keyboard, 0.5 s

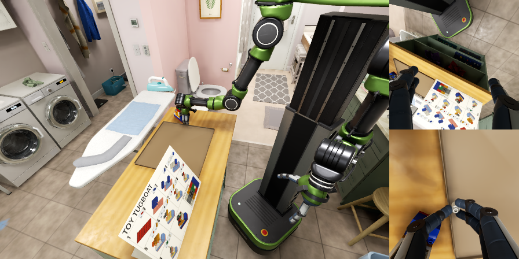R -108 828 1066, -1 100 -5, -29 -5 -96, 4, tips 0 -11 145, 12 10 147, -12 9 147. L 298 614 325, -24 92 31, -6 31 -95, 126, tips 0 75 145, 12 -74 147, -12 -74 147. Base. Camera 880, -4 65 76, 100 6 0

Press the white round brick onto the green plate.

R> a25 r70 w55 i1 e22 l1 x4
